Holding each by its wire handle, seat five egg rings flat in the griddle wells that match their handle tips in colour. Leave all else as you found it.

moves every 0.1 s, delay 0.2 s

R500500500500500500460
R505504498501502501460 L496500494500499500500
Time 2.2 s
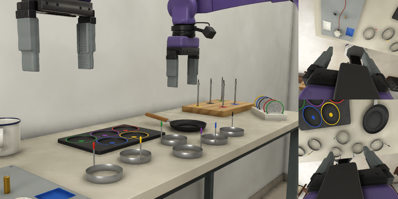C508 R523523486500600500560500580094e606456479 L465508382500600500560500580094e495449304

R513511494502504502460 L489500485500497500500
R523520488503508503476 L480500473500495500500
R530528483505513505500 L474499463500492500500e500512477
R535533480506516506500 L474500463500492500500
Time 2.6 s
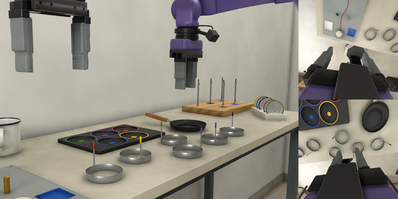C508 R526526485498600502563500578030e608456480 L462508379500600500558500581094e495449302

R537534480506517506500 L478500470500494500500
R533530482505515506500 L486500481499497500500
R527525486504511504500
R518517491502507502500
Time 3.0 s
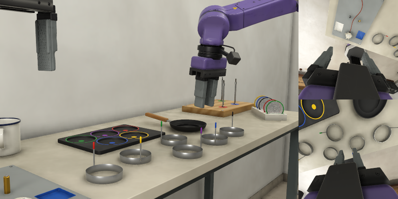C508 R539538477492599510577499564029e621459483 L453508366500600501551499586094e496453294

R510508496501503501500
R504503498
hold
hold
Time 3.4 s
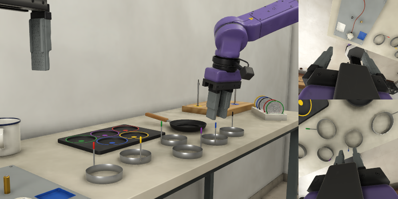C508 R545544474490598514582501557029e628461484 L452507365500600500550500586094e496454293

hold
R499508501
R499515501
R499519502
R498517502
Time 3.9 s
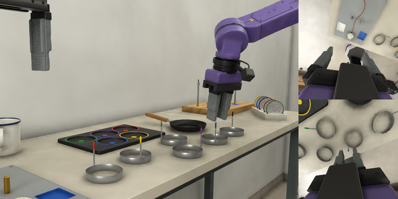C508 R545546474490599514582500557029e628462484 L452507365500600500550500586094e496454294

R499511501
R500505500
R500501500
hold
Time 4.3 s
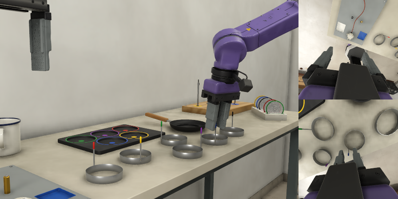C508 R544551475490599514582500557029e625463485 L452508365500600500550500586094e496454294

R500500500500500500470
hold
hold
hold
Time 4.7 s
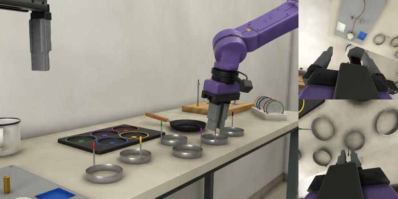C508 R544551475490599514582500557004e625463485 L452508365500600500550500586094e496454294

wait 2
R500488500
R498475500
R491461499500498500500
R481455497500497500500
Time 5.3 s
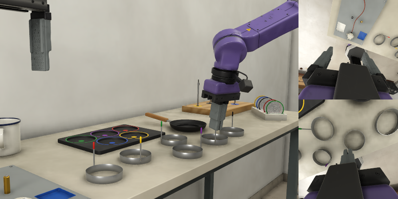C508 R545550475490599514582500557002e625463485 L452508365500600500550500586094e496454294

R465461496500496499500
R451473494500495499500
R441486493500495500500
R438494492500494501500
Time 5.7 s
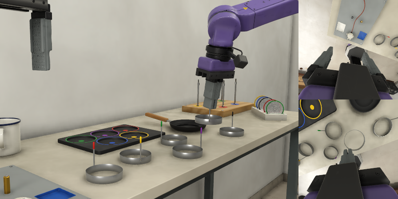C508 R538535474489598514580500560002e623457482 L453507365500600500550500586094e496454294

R438497492500494501500
R438498493500494501500
R438498493500494501500
R437499493501494502500
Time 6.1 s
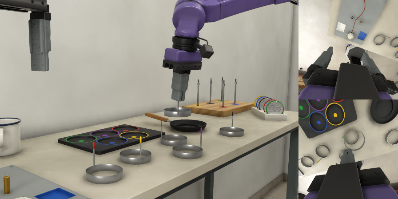C508 R516531471490599513576499565002e602456477 L452508365500600500550500586094e496454294

R438501493501494502500
R439506494501495501500
R448519495500495501500
R459533496500496501500
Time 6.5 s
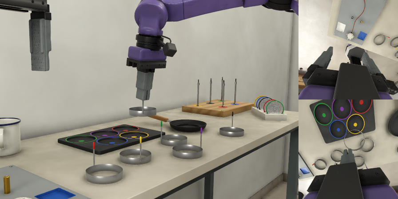C508 R492531469489599512570500571002e581461469 L452508365500600500550500586094e496454294

R476538498501497502500
R489534500501498501500
R497521501
R500511501
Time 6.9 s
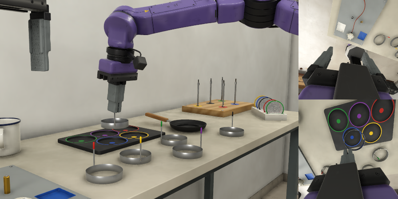C508 R476540467488599511567500575002e566473460 L452508365500600500550500586094e496454293

hold
hold
hold
hold
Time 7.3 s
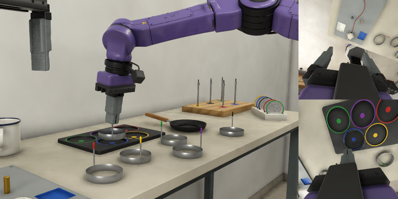C508 R475546467487599511566500575002e565476461 L452507365500600500550500586094e496454294

R500502501
R500504501
R500506500
R500507500
R500507500
